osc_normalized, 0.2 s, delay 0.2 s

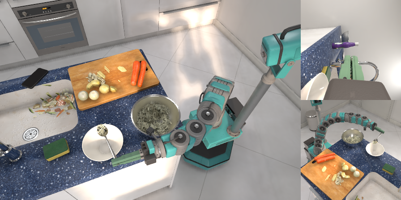R 738 307 1026, 100 -4 0, -1 -17 99, 1. Camera 711 583 1695, -21 -57 -79, -94 35 0

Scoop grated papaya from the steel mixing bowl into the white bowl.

[-0.021, -0.198, 0.110, 0.597, -0.018, 0.010, 1.00]
